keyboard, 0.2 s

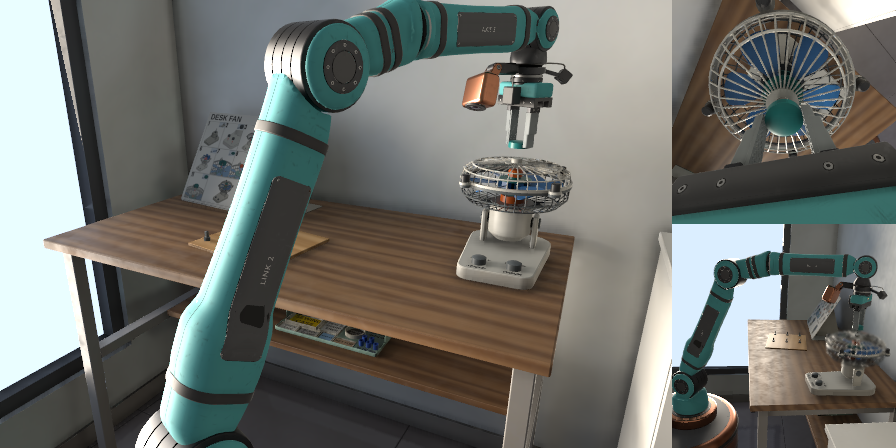R 396 173 1087, 0 100 -1, 37 -1 -93, 43. Base. Camera 441, 0 32 95, 100 0 0

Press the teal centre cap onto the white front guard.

> a1 w1 x10
